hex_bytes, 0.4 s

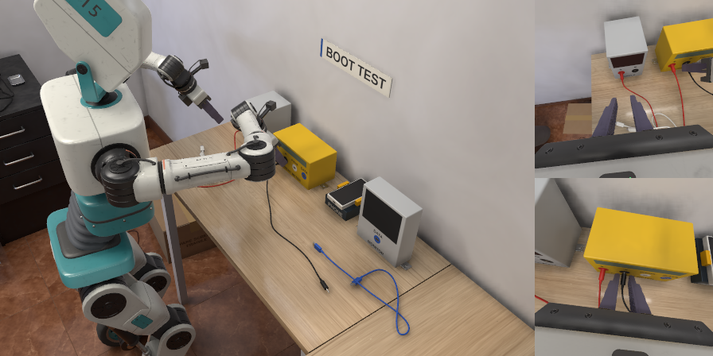R 37 1055 1375, 42 86 28, 56 0 -83, 21. L -176 973 1510, 44 85 29, 56 0 -83, 30. Base. Camera 1109, 0 63 77, 100 0 0

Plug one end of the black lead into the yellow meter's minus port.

7A88037F8800800800CBA800800800800800800C39800800800
